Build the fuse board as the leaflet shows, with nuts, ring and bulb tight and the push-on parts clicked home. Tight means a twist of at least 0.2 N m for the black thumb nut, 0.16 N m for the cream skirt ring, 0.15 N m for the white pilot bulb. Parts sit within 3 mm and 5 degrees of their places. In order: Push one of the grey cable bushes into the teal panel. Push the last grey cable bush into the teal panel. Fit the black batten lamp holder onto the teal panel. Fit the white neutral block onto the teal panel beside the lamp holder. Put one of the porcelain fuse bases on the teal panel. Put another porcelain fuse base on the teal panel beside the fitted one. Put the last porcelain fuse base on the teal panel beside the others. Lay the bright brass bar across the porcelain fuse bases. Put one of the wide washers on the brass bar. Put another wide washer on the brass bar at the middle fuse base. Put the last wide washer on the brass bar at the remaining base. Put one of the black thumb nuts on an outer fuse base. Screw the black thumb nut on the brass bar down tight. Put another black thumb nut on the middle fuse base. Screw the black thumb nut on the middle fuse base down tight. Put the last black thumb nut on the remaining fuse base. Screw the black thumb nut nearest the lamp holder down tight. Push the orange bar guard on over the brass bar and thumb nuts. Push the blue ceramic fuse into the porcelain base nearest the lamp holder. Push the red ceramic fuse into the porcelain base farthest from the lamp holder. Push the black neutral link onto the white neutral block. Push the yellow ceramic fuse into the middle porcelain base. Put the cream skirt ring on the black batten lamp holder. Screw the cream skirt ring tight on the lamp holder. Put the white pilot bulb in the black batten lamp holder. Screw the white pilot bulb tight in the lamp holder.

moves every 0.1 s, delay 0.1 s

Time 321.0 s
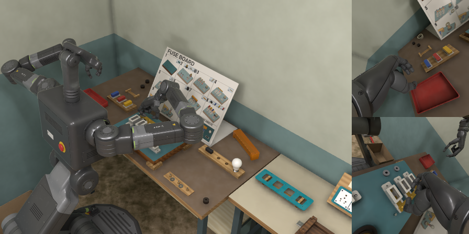C538 R473793620500600501408500538017t517525606i517570608m506543574r490542565l479539559e520744540 L394776696500600500425500434028t515475624i524432625m506432626r490460566l478461559e303751662

R522502448499494500500r500499501
R523503447499494500500
R523502448499493500500e497501452
R523502449499493500500e494499453
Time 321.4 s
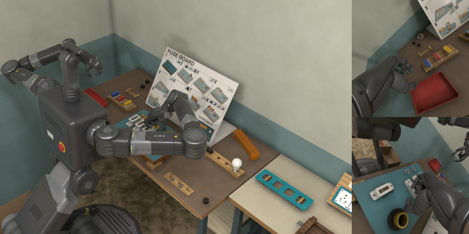C538 R482794599500600501405500531017t517525606i517570608m506543574r490540566l479539559e521746519 L394776696500600500425500434028t515475624i524432625m506432626r490460566l478461559e303751661

R523502449499494500500e492499453
R523503448499494500500e489500454
R522503449499494500500
R523502449500494500500
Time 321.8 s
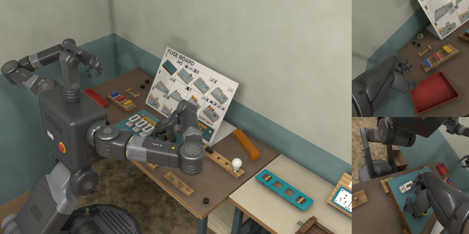C538 R491795578500600500402500522017t517525606i517570608m506543574r490540566l479539559e517746500 L394777696500600500425500434028t515475624i524432625m506432626r490460566l478461559e303752661

R523503449499494500500
R523502449499494500500
R523502450499494500500
R523505450499494500500
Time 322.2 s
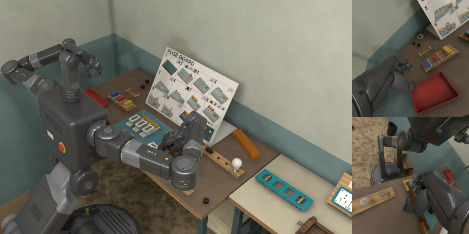C538 R498796559500600501401500515017t517525606i517570608m506543574r490540566l479539559e509746483 L394776696500600500425500434028t515475624i524432625m506432626r490460566l478461559e303752661

R522509452499494500500
R519515460499495500500
R513521472499497500500
R508524485499498500500
